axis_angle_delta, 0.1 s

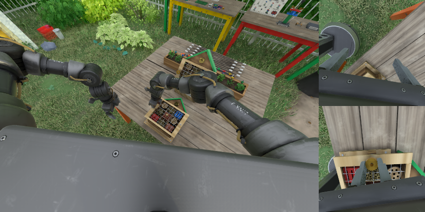R 506 95 132, 4 12 -99, 94 -35 0, 27. L 390 325 231, 0 -1 -100, 100 7 0, 110. Base. Camera 115 8 847, 48 6 -88, 12 -99 0

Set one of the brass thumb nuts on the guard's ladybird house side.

right position: -0.1 0.0 -0.8; gripper: 1.7
left position: 0.0 0.0 0.0
base: 0.0 0.0 0.0
